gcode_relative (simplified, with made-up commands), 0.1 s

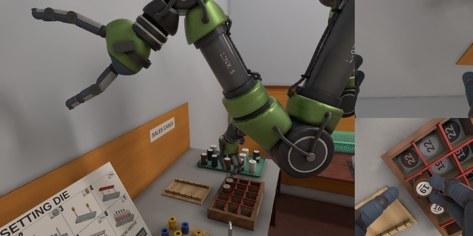R 423 -138 104, -2 1 -100, -88 48 2, 39, tips 0 -29 145, 12 28 146, -12 28 146. L 559 469 600, 88 46 -13, -11 -6 -99, 126, tips 0 75 145, 12 -74 147, -12 -74 147. Base. Camera 201 748 604, 44 -86 -28, -90 -44 -6

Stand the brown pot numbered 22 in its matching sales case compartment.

T1 G91 G1 X7.3 Y-23.4 Z0.7 A0.0 B0.0 C0.0 S39.5
